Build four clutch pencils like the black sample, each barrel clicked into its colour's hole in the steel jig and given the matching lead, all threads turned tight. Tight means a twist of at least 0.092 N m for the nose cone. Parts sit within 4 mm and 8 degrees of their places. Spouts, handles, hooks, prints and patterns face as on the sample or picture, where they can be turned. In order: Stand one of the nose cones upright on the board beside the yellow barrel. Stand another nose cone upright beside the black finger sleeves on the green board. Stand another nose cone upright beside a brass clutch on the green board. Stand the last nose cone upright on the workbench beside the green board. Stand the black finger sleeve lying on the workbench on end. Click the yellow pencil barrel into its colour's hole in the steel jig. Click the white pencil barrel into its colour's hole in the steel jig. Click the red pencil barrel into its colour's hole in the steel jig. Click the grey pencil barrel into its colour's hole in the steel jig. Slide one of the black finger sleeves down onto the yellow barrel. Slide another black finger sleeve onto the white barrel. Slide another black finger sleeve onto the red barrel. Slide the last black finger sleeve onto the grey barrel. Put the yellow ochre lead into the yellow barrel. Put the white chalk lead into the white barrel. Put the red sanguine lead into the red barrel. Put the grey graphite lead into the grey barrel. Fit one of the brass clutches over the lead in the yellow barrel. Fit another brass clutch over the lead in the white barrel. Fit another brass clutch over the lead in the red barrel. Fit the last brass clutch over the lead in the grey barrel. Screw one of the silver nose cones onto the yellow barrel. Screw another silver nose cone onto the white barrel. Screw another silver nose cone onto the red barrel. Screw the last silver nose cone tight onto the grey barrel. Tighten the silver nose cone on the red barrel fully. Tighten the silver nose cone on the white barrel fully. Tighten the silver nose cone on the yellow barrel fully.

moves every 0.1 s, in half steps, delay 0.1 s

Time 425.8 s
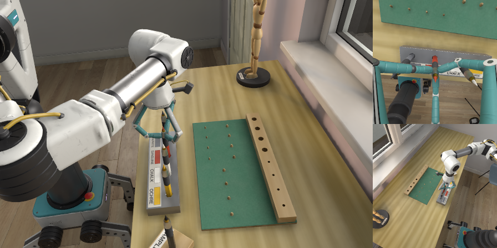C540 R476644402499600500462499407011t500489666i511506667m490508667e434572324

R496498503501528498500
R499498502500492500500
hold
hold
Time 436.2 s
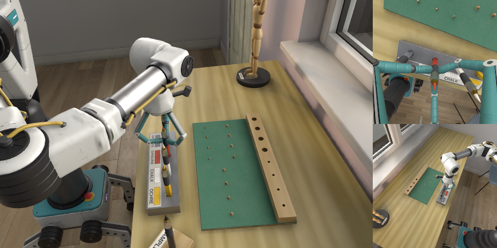C540 R476649402500600500485500401012t500487666i510508667m489505667e434575324

Rt500499500i501501500m499500500
Rt500498500i502501500m498501500
Rt500498500m498501500
Rt500494500i506502500m494504500
Ri506502500m495504500
Rt500496501i505501500
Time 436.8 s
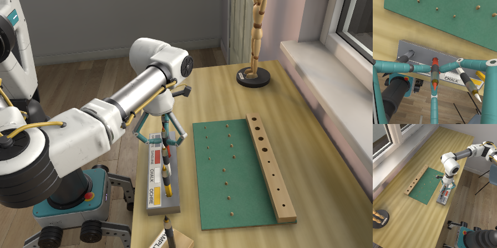C540 R475649402500600501485500401024t500481666i515510667m483508667e434576324

hold
Rt500499501
R499496502m500501500
R499492502
R499476502
R497456501
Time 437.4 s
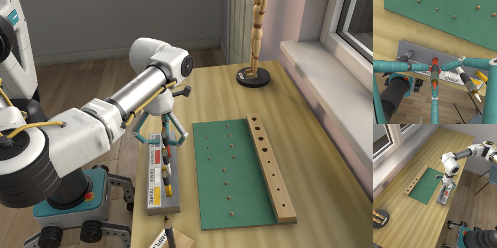C540 R476649402500600500485500401027t500480667i517510667m483510667e434575324

R497422501
R497396501498498499500e504460500
R499374497500492500500
R500364491500480500500
